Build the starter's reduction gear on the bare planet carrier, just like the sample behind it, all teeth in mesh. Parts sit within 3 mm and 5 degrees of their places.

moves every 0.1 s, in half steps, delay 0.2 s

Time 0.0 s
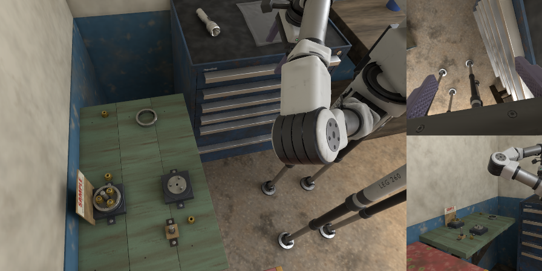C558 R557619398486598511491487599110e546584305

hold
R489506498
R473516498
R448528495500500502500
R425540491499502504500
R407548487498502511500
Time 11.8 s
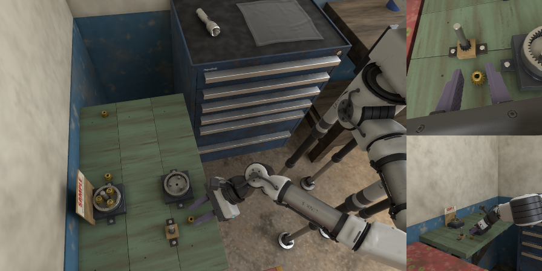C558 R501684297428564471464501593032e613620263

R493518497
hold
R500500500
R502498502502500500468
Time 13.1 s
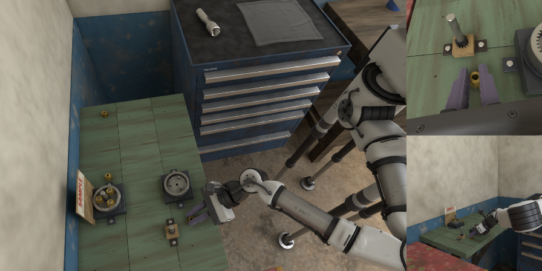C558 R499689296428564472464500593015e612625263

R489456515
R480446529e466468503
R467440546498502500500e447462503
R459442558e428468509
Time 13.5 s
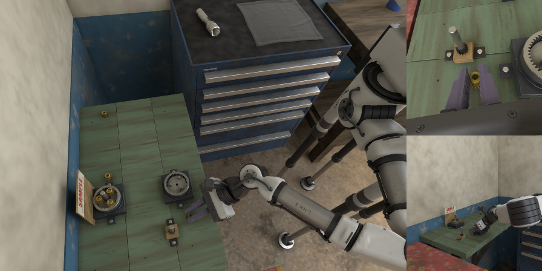C558 R498683298428564472464500593015e610622263

R451450570500502500500e415478514
R450462572500502500500e410484519
R452482565e416496520
R462504553500502500500e430508519
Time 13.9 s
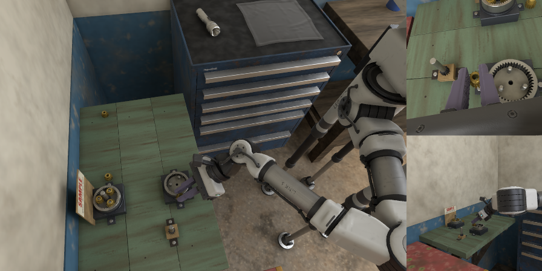C558 R489672310428564473465501594015e597615264

R476522534
R489526517
R499520504
hold
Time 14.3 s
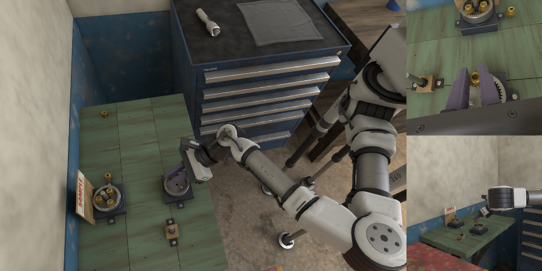C558 R482673320428564473466501594015e582616268

hold
R500500500
hold
R498502500
hold
R500506500
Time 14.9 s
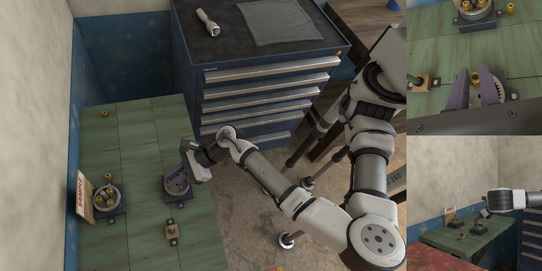C558 R482675320428564473466501594015e582618268

R500508500
R500510500
R500510500
R500512500
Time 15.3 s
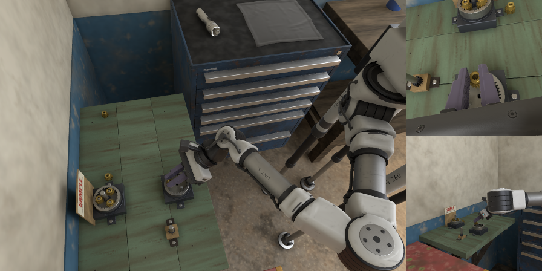C558 R482676320428564473466501594015e581619268

R500510500
R500510500
R500510500
R500510500
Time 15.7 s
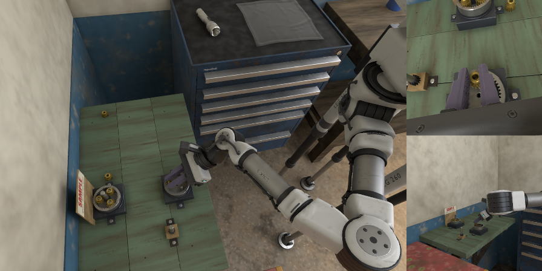C558 R482678320428564473466501594015e581620268

R500508500
R500506500
hold
hold
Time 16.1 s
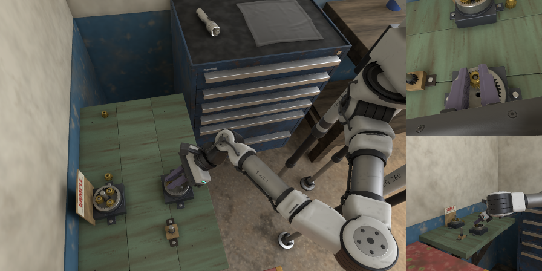C558 R482680320428564473466501594015e581622268

R500502500500500500511
hold
hold
hold
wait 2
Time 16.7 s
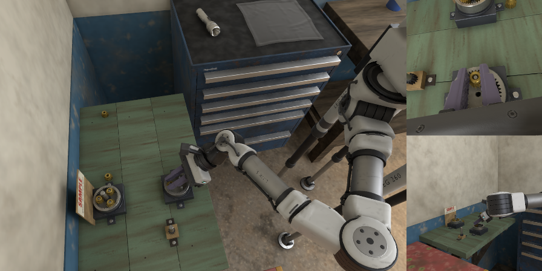C558 R482681320428564473466501594024e581622268

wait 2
R498486502
R491474506
R468470511500502500500e474480512
R440476515498504502504e455482520
R416486518498510502500
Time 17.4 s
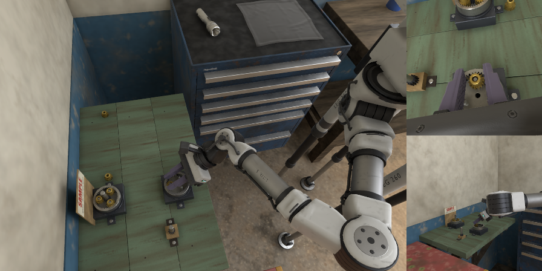C558 R481678321428564473466501594026e581621268

R404492520499514504506
R400500521499516506500
R398506521499518506500e449514529
R400514519499518506500e449514531
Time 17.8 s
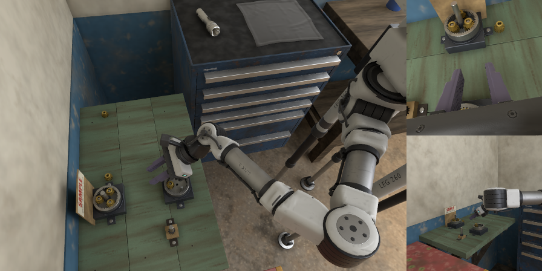C558 R466675324425562477471501596032e571619273

R401520517499518506500e450518533
R411526515499514506500
R425534512499510504500
R448532507
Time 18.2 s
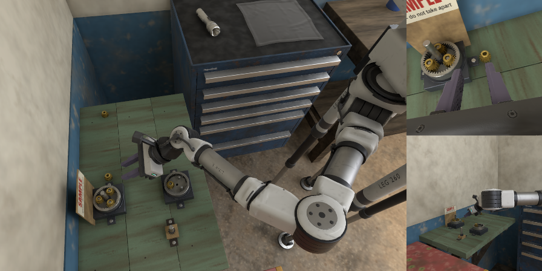C558 R448676328421560485481500598032e560622280

R470528502
R487518499
hold
hold
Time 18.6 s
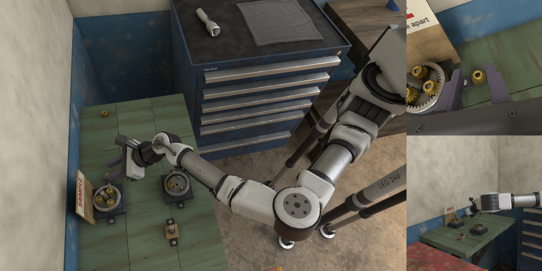C558 R434682330419558489487501599032e553628285

hold
R496510499
R490522500500500502500e493512508
R486528501
